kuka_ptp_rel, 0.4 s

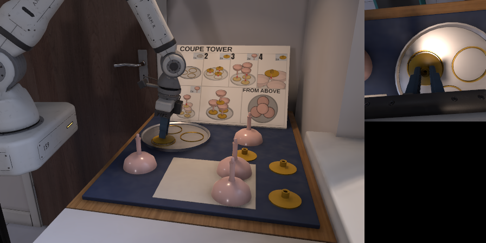R joints -16 36 119 8 34 18, 463 133 45, -16 3 -99, 15 99 0, 16. Torso joints 553. Camera 582 -761 422, -6 93 -35, 100 6 -2

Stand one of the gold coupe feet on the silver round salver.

PTP_REL {A1 -0.01, A2 0.52, A3 -0.03, A4 0.13, A5 -0.52, A6 -0.15}
GRIP(26.7)
